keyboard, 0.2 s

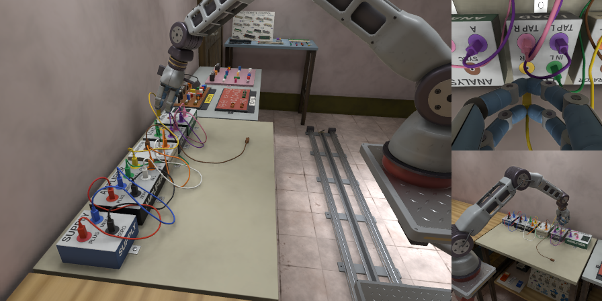R -207 377 963, -36 93 4, -12 0 -99, 0, tips 19 -4 145, 18 5 146, -18 8 147, -18 -8 147. Base. Camera 514, 1 49 87, 100 -2 0

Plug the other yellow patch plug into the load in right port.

> d5 f13 s1 l1
